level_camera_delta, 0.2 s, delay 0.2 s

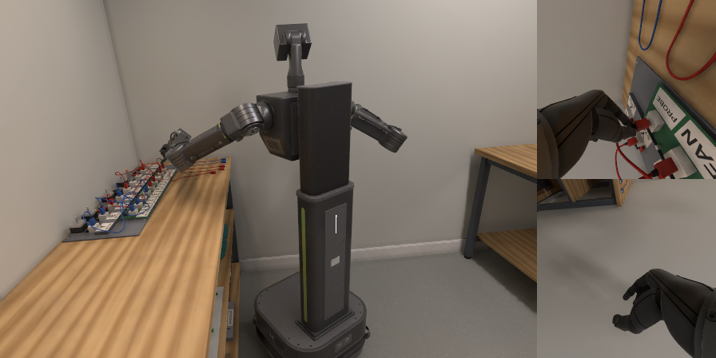R 342 389 1758, 14 68 72, -95 -12 30, 17, tips 13 19 104, 13 60 105, 5 36 62, -8 34 55, -18 33 50. L -566 457 1536, -70 70 -16, 22 0 -98, 0, tips 11 -33 105, 13 -46 106, 6 -36 60, -8 -34 53, -18 -33 48. Base. Camera 526, -2 36 93, 100 6 0

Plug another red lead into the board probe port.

R500500500500500500499t500500500i500500500m500500500r500500500l501500499 L501506501500495500501t502486495i502514495m500500496r500500498l500500497 B500500500
